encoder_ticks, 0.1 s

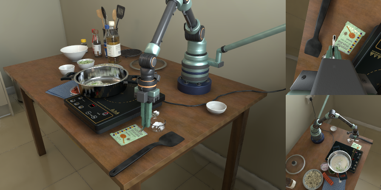R joints -18 40 92 43 0, 464 150 60, 9 3 -100, 30 -95 0, 7. Camera 948 721 556, -57 -69 -45, -76 65 -3
1845,2509,3089,2533,2049,7

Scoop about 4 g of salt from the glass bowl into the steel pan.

1895,2468,3111,2552,2051,0
